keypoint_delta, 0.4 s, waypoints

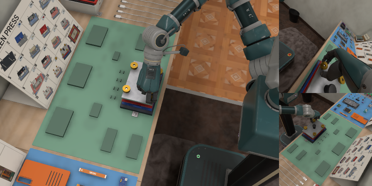R 67 965 542, 0 100 1, -16 1 -99, 29, tips 14 23 125, 25 67 125, 5 67 124, -10 42 56, -22 42 51. Base. Camera 1051, 2 87 49, 100 -2 0

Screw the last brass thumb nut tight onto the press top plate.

R501499499453501492547501503t501497500i499505500m501506501r500498510l500499506 B500500500
